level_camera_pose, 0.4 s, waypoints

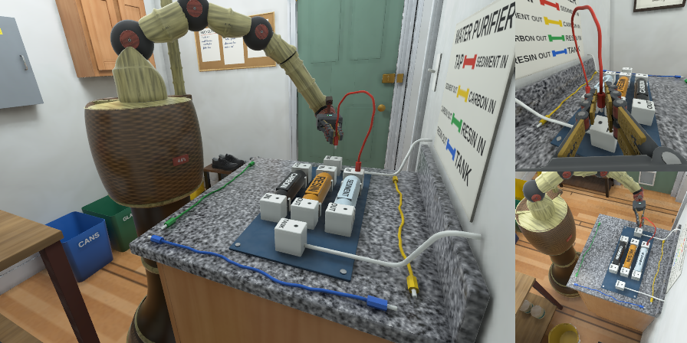R 249 220 865, -10 13 -99, -100 -2 10, 14. Base. Camera 357, -2 36 93, 100 6 0
R562555466490513401400498510014 B500500500

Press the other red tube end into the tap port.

R563559466491513401400499509000
